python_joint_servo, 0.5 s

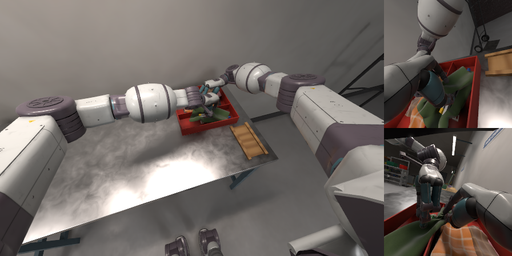R joints 86 35 -93 40 161 -92 -96, 740 -241 86, -35 53 -77, 5 83 55, 0, tips 22 53 151, 33 68 154, 5 68 154. L joints 91 14 -98 92 38 -39 47, 665 -264 76, 10 -16 -98, -59 78 -19, 23, tips 21 -28 153, 22 -88 155, 9 -54 93. Torso joints 512. Base. Head -14 54. Camera 163 -18 673, 56 -14 -81, -25 -97 0
right.servo_j([1.505, 0.610, -1.616, 0.703, 2.812, -1.601, -1.675])
right.gripper.move(0.000)
right.move_thumb(0.022, 0.053, 0.151)
right.move_index(0.033, 0.068, 0.154)
right.move_middle(0.005, 0.068, 0.154)
left.servo_j([1.580, 0.248, -1.719, 1.614, 0.671, -0.682, 0.828])
left.gripper.move(0.023)
left.move_thumb(0.021, -0.028, 0.153)
left.move_index(0.022, -0.088, 0.155)
left.move_middle(0.009, -0.054, 0.093)
torso.move(0.512)
base.move(0.000, 0.000, 0.000)
head.move(-0.250, 0.951)

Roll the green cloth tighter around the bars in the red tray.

right.servo_j([1.508, 0.613, -1.616, 0.708, 2.812, -1.599, -1.674])
right.move_thumb(0.025, 0.078, 0.140)
right.move_index(0.029, 0.049, 0.145)
right.move_middle(0.006, 0.059, 0.149)
left.servo_j([1.590, 0.221, -1.744, 1.576, 0.713, -0.678, 0.812])
torso.move(0.511)
head.move(-0.248, 0.951)
